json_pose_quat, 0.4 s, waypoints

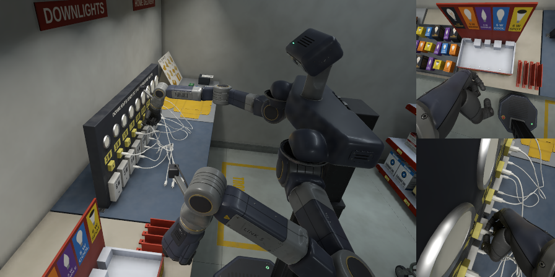R 714 -393 178, 43 48 -77, -1 -85 -53, 0, tips 15 38 105, 18 58 109, 7 45 62, -10 44 56, -22 42 51. L 354 382 302, -27 -51 -82, -69 -49 53, 11, tips 18 -29 106, 18 -66 107, 6 -44 74, -10 -40 66, -21 -39 60. Base. Camera 312 803 850, 4 -86 -50, -99 -9 8
{"right": {"position": [0.714, -0.393, 0.178], "rotation": [0.268, -0.938, 0.065, -0.209], "gripper": 0.000, "thumb": [0.015, 0.038, 0.105], "index": [0.018, 0.058, 0.109], "middle": [0.007, 0.045, 0.062], "ring": [-0.010, 0.044, 0.056], "little": [-0.022, 0.042, 0.051]}, "left": {"position": [0.354, 0.382, 0.302], "rotation": [0.301, 0.862, -0.408, -0.016], "gripper": 0.011, "thumb": [0.018, -0.029, 0.106], "index": [0.018, -0.066, 0.107], "middle": [0.006, -0.044, 0.074], "ring": [-0.010, -0.040, 0.066], "little": [-0.021, -0.039, 0.060]}, "base": [0.000, 0.000, 0.000]}

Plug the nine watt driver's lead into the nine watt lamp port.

{"right": {"position": [0.718, -0.390, 0.179], "rotation": [0.270, -0.937, 0.058, -0.212], "thumb": [0.016, 0.045, 0.101], "index": [0.020, 0.049, 0.105], "middle": [0.007, 0.045, 0.061], "ring": [-0.010, 0.044, 0.055], "little": [-0.022, 0.041, 0.051]}, "left": {"position": [0.355, 0.384, 0.301], "rotation": [0.302, 0.862, -0.407, -0.016], "gripper": 0.012, "index": [0.017, -0.066, 0.108], "middle": [0.007, -0.044, 0.074], "ring": [-0.010, -0.041, 0.066], "little": [-0.021, -0.039, 0.059]}}
